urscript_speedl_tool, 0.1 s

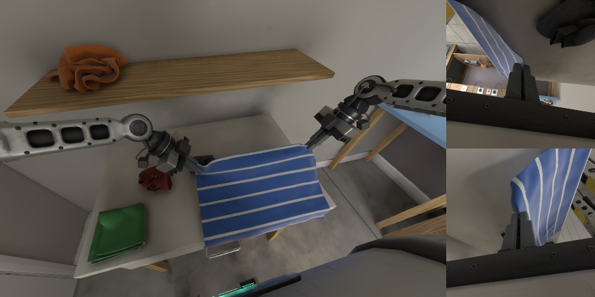R 294 395 362, -45 89 -11, 24 0 -97, 2. L -74 407 275, 61 79 -1, 2 0 100, 2. Base. Head -14 49. Camera 1347, 0 75 66, 100 0 0

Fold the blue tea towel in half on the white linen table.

speedl(in_tool([-0.003, -0.029, -0.004, 0.11, -0.02, -0.01]), a=5) # right
rq_move(255) # right
speedl(in_tool([0.008, 0.033, -0.006, -0.10, 0.00, 0.02]), a=5) # left
rq_move(254) # left
set_base([0.000, 0.000, 0.00])
set_head([0.00, 0.00])
